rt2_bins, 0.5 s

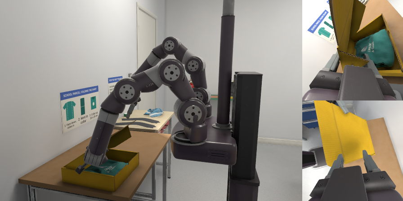R 467 -116 298, 22 50 -83, 97 -10 20, 61. L 482 121 170, 42 -85 -31, -56 2 -83, 69. Base. Camera -46 1015 580, 29 -94 -16, -96 -29 0

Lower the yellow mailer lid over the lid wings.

0 123 179 131 123 130 138 98 128 128 128 128 128 128 77 128 128 128
